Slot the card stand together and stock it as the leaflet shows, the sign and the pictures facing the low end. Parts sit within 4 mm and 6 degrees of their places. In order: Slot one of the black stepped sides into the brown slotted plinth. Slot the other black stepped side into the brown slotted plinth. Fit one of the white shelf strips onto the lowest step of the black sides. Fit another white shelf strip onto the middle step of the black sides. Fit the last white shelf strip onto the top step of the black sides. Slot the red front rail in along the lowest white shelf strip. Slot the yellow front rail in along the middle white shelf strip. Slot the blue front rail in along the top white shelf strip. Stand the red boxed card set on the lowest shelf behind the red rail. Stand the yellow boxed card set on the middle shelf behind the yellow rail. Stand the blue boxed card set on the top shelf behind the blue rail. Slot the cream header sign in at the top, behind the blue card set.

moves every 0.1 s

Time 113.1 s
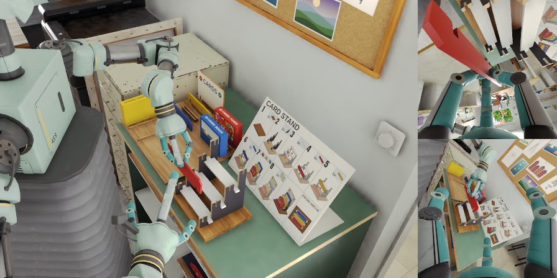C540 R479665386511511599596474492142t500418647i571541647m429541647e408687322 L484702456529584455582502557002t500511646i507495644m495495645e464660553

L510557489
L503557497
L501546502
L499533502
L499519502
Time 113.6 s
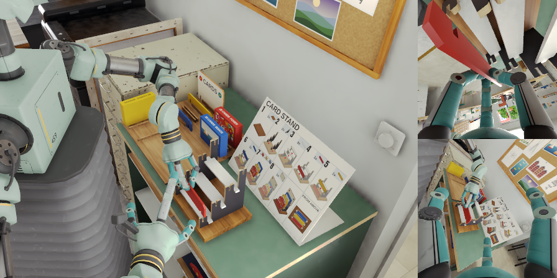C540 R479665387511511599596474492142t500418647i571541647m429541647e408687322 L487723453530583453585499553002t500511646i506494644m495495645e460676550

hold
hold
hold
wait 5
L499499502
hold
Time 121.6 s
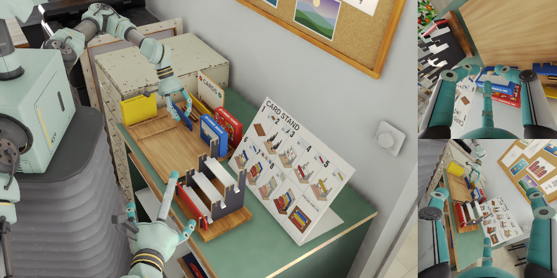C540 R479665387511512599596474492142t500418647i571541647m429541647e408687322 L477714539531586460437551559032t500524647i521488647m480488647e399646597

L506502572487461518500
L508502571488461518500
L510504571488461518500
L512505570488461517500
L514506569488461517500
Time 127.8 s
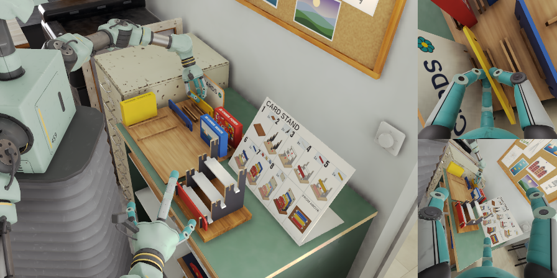C540 R479665387511512599596474493142t500418647i571541647m429541647e408687322 L495735596530588463416506445001t500512647i505496646m494496645e416659591

L494439493
L484440480i482512486m518511487
L474448465
L467460451
L465468442499501501500
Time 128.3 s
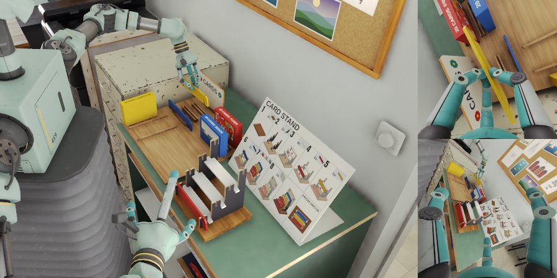C540 R479665387511512599596474493142t500418647i571541647m429541647e408687322 L487714585531588464417507445001t500512647i505495646m494495645e402647596

L466475436
L469479433
L473482431499501501500
L476484429499501502500
L480486428
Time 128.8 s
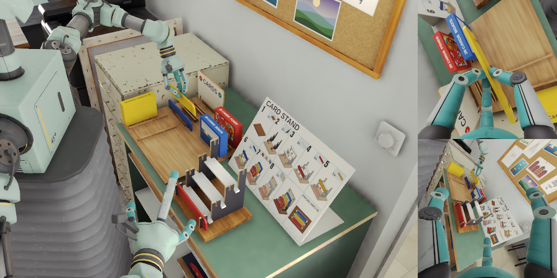C540 R479665387511512599596474493142t500418647i571541647m429541647e408687322 L476706558529588463416505446001t500512647i505495646m494495645e392640598

L483487427498501501500
L488489426498501501500
L492489426
L497490425e546521494
L501491426499500501500
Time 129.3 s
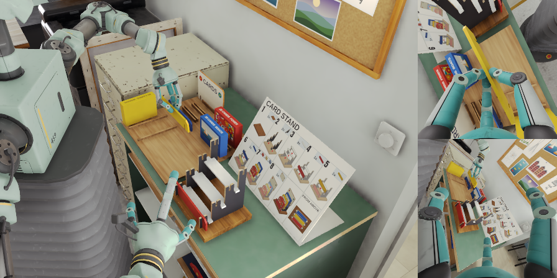C540 R479665387511512599596474492142t500418647i571541647m429541647e408687322 L472702528527588462415503447001t500512647i505495646m494495645e401645597

L506493426499501501500
L510494426499501501500
L514495427
L518495427499500501500
L522497429499500501500
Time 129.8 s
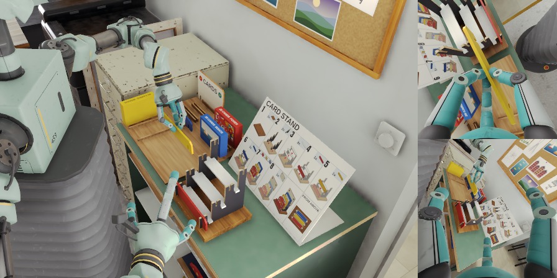C540 R479665387511512599596474492142t500418647i571541647m429541647e408687322 L477701498525588461415501448001t500512647i505495646m494495645e429655587

L526498430
L530500432499500500500
L533502434499501500500
L537505437499501501500
L538509442
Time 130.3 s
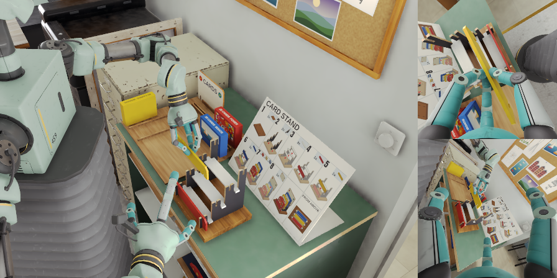C540 R479665386511511599596474492142t500418647i571541647m429541647e408687322 L491702471523588460414499449001t500512647i505495646m494495645e456660564

L532519455
L523529470
L512532485
L505527495
L500516500
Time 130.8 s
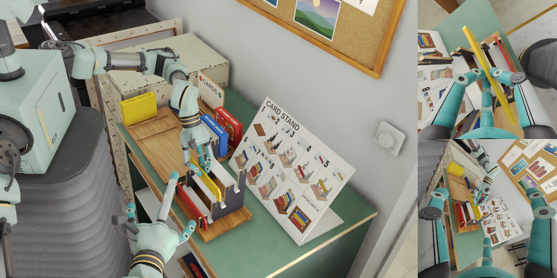C540 R479665386511511599596474492142t500418647i571541647m429541647e408687322 L499713460523589459414499449001t500512647i505495646m494495645e463667551

hold
hold
hold
L499499501
hold
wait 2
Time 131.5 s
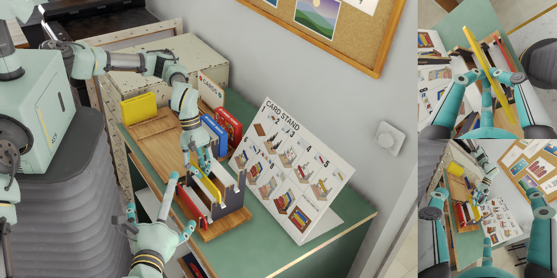C540 R479665386511511599596474492142t500418647i571541647m429541647e408687322 L499714460523588459414499449001t500512647i505495646m494495645e462669551

hold
L499499503
hold
hold
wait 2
L499501501499500502500
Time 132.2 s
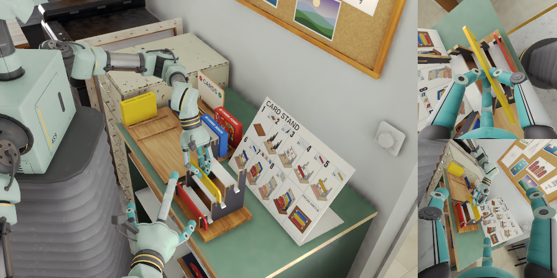C540 R479665386511511599596474492142t500418647i571541647m429541647e408687322 L499714461523588459414499449001t500512647i505495646m494495645e462669551

L500504502498501504500
L500507502
L500510502
L499512501
L499514501
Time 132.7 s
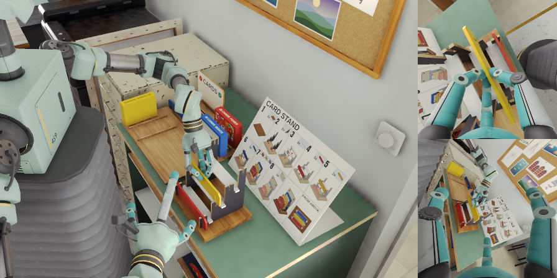C540 R479665386511511599596474492142t500418647i571541647m429541647e408687322 L499718461520588458414495449001t500512647i505495646m494495645e461671551

L499514501
L499512501
L499509501
L499507501
L499506501
